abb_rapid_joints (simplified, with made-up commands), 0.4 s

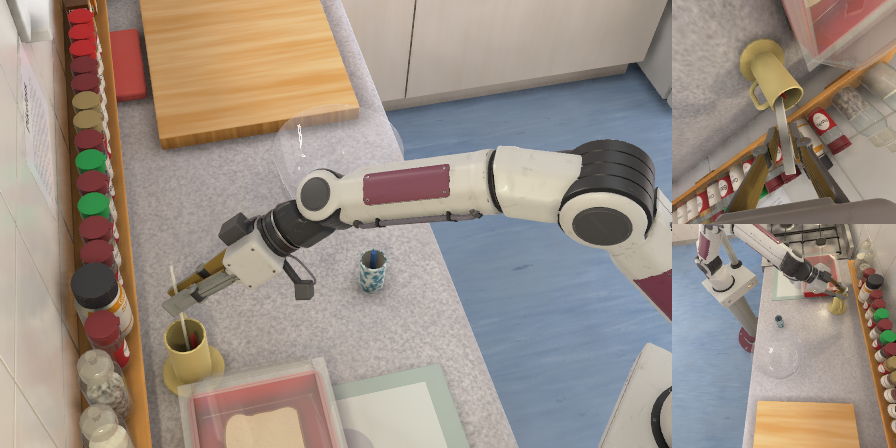R joints -15 39 78 58 25 -48, 754 302 154, 58 53 -61, -42 84 33, 20. Camera 248 727 1117, 31 -54 -78, -85 -52 1
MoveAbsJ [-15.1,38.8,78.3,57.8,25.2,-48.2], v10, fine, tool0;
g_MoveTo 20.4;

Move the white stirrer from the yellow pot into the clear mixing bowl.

MoveAbsJ [-15.1,38.0,77.1,54.3,26.4,-44.3], v40, fine, tool0;
g_MoveTo 0.0;
